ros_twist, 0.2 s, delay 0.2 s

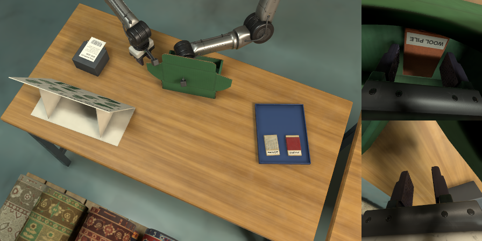R 485 -167 131, 0 0 -100, 96 -30 0, 33. L 427 -1 31, 0 0 -100, 23 -97 0, 69. Base. Camera 1174 362 1449, -35 -18 -92, -44 90 -1

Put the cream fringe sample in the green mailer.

right_twist: {linear: {x: 0.000, y: 0.000, z: 0.000}, angular: {x: 0.00, y: 0.00, z: 0.00}}
right_gripper: {position: 0.033}
left_twist: {linear: {x: 0.003, y: 0.002, z: 0.165}, angular: {x: 0.00, y: 0.00, z: 0.00}}
left_gripper: {position: 0.069}
cmd_vel: {linear: {x: 0.000, y: 0.000}, angular: {z: 0.00}}
